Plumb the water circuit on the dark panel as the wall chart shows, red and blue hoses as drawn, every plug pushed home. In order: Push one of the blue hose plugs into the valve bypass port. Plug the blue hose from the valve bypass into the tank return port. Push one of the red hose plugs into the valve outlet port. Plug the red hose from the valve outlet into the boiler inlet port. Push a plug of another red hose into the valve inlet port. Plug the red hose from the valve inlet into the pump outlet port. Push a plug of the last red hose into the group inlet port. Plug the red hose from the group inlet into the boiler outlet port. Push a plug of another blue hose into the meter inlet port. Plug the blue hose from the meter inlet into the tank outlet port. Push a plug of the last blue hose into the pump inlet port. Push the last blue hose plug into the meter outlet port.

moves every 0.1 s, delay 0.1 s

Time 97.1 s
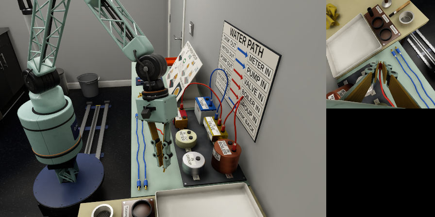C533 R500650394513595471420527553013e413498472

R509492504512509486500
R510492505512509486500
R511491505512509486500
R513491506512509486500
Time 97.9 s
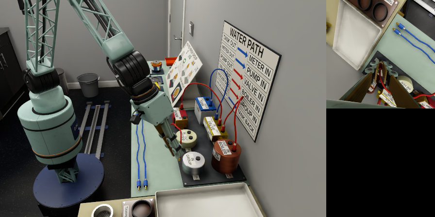C533 R512641398543590494450530581013e403495466

R526493509515508489500
R528497509516505491500
R528501509517502494500
R524507508516500497500
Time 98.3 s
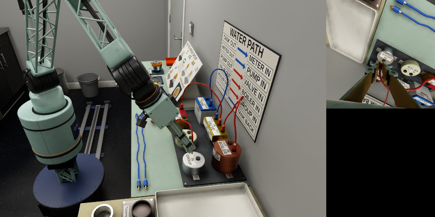C533 R523639402554584506462518591013e405498461

R517512506515499500500
R508513504511499501500
R501513502508498502500
R498509501504499502500
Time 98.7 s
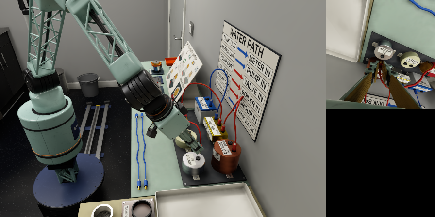C533 R530643404553582522461501592013e412506453

hold
hold
hold
hold
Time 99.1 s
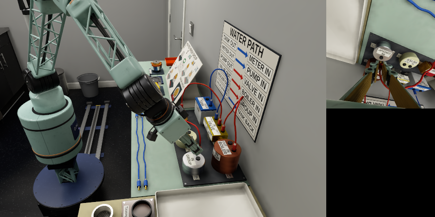C533 R529644404552582524461498592013e414509450

hold
hold
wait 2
R500503500
R500505500500499500500
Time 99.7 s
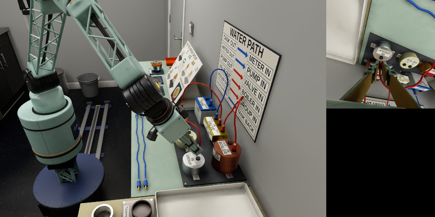C533 R529644404552582524461498592013e414509450

R500506500
R500506500
R500506500
R500506500499499500500
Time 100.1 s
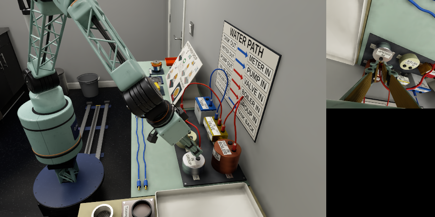C533 R529647404552582524460498592013e414510449

R499506500
R499506500
R500506500
R500505500
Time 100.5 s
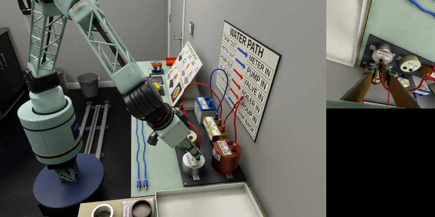C533 R529649404552582524459499591013e415511449

R500506500
R500506500
R500507500
R500507500
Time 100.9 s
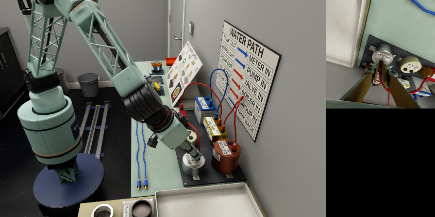C533 R529651404552582524459499591013e416512448

R500509500
R500510500
R500511500
R500511500
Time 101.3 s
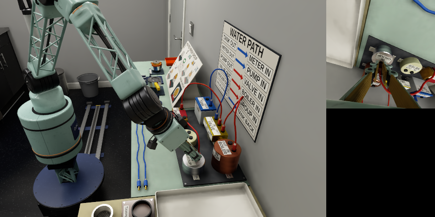C533 R529653404553582524459499591013e416512447

R500512500
R500513500
R500514500
R500515500
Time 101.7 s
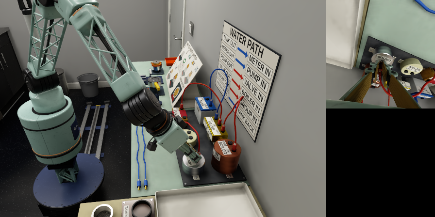C533 R529654404553581524459499591014e417513447

R500517500
R501501500500500501500
hold
hold
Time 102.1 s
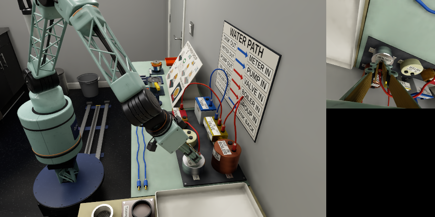C533 R529654404553581524459500591013e416513447

hold
hold
hold
R500500500
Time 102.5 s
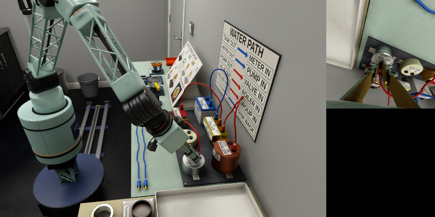C533 R529654404553581524459499591013e417513447

hold
hold
hold
R500500500500500500510
R500501500
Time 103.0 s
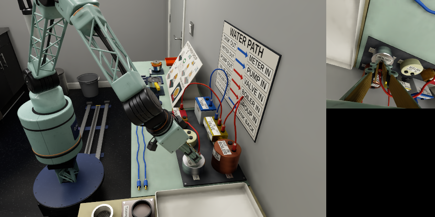C533 R529654404553582524459499591013e417513447

R501501500500500501500
R501502500
hold
hold
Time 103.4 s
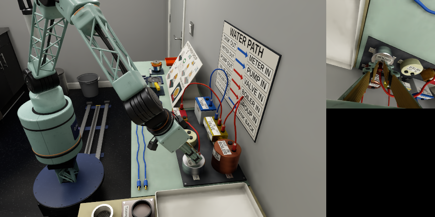C533 R529654404552582524459499591023e417513447

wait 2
R500502500
R499499499
R496495498
R492489496
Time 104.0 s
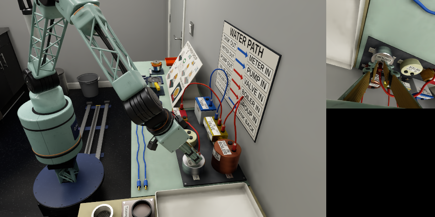C533 R529654404552582524459499591024e417513447

R489484496501501500500
R485482499503502502500
R481483504505504504500
R479487511507507506500
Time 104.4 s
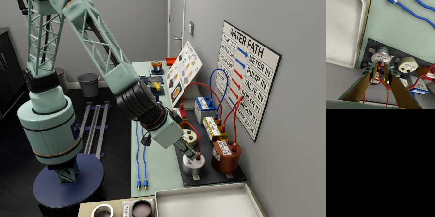C533 R523647403551582525461496592024e412509448

R478490517510509508500
R479493523511510510500
R479495526512510511500
R481495530512510512500
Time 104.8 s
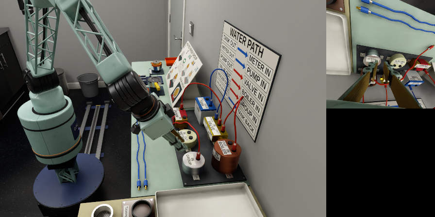C533 R514643411546584529476480595024e407503452

R482495530512510513500
R484494533511509513500
R485495533511509514500
R486496534511509515500
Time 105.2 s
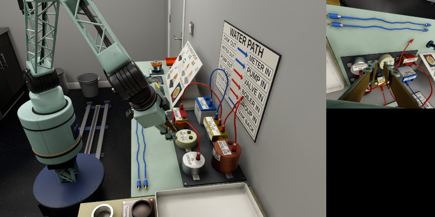C533 R506641424537586536496463593024e405499458

R486496533510509515500
R486496535509509515500
R487497534509508515500
R489498530508507514500
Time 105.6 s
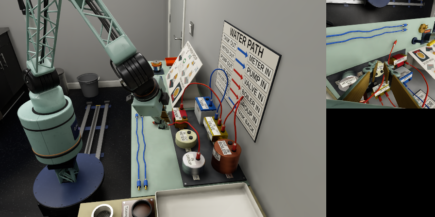C533 R500639438525587543519453586024e406497463

R492498526506506513500
R494499520504504510500
R497499513503502507500
R498500506
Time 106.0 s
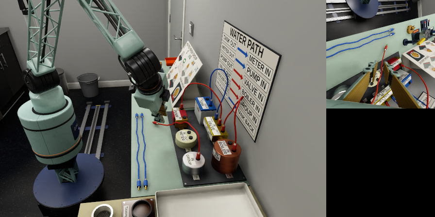C533 R497638448515587547533451581024e408496467

hold
hold
hold
R499501504501501502500
